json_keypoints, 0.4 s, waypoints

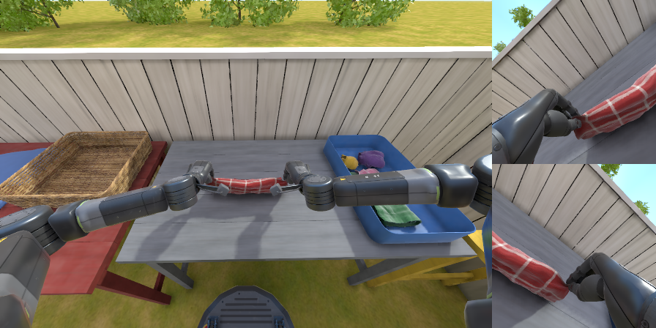R 494 -159 896, 34 1 -94, 94 4 34, 0, tips 14 46 123, 22 52 126, 4 47 124, -13 47 121, -28 49 109. L 496 138 896, 34 -2 -94, -94 5 -34, 0, tips 16 -43 125, 21 -56 127, 2 -48 125, -13 -47 121, -28 -49 110. Base. Head 0 43. Camera 95 0 1383, 70 0 -71, 0 -100 0
{"right": {"points": [453.4, -160.4, 1008.3, 484.8, -159.3, 892.1, 503.6, -158.5, 898.9], "thumb": [13.9, 45.9, 123.3], "index": [22.2, 52.3, 126.3], "middle": [4.1, 47.1, 124.4], "ring": [-12.8, 46.9, 121.5], "little": [-27.9, 48.6, 109.2]}, "left": {"points": [454.2, 139.7, 1008.3, 486.1, 138.1, 892.2, 504.9, 137.0, 899.1], "thumb": [16.1, -42.8, 125.0], "index": [21.2, -56.2, 126.9], "middle": [2.1, -47.8, 125.1], "ring": [-12.7, -46.5, 121.2], "little": [-28.0, -48.8, 109.5]}, "base": [0.0, 0.0, 0.000], "head": [0.000, 0.750]}

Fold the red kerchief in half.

{"right": {"points": [452.5, -160.4, 1006.8, 483.4, -159.2, 890.4, 502.9, -158.3, 897.5], "thumb": [19.7, 76.8, 105.9], "index": [19.3, 30.2, 116.1], "middle": [4.9, 40.1, 120.3], "ring": [-12.8, 46.8, 121.5], "little": [-27.8, 48.6, 109.2]}, "left": {"points": [454.6, 139.7, 1007.6, 485.1, 138.2, 891.1, 504.0, 137.1, 897.8], "thumb": [20.1, -79.2, 105.7], "index": [19.2, -32.6, 116.3], "middle": [4.6, -38.6, 119.8], "little": [-27.9, -49.3, 109.1]}, "base": [0.0, -0.6, 0.000]}
